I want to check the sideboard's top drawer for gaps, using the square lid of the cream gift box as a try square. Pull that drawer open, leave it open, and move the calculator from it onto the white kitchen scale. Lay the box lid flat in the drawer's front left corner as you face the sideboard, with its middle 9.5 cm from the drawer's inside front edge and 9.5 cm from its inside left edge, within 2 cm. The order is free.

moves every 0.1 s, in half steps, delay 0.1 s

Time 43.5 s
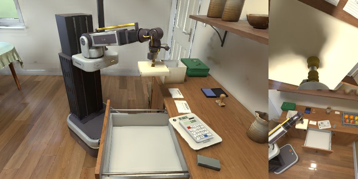C531 R530596478501600500565500424000e511553494

R433522412500502500500
R434530414
R436538415
R439550421498502501500
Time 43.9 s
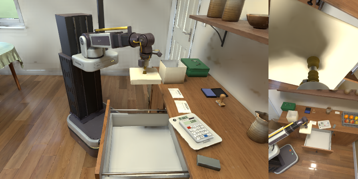C531 R517602461501600500564500423000e500558479

R442558424
R447570431
R451578436500502500500
R459588445
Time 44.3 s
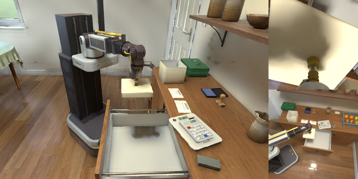C531 R506616446501600500563500423000e491570466

R464594452
R472598462499502503500
R476594471
R484574481
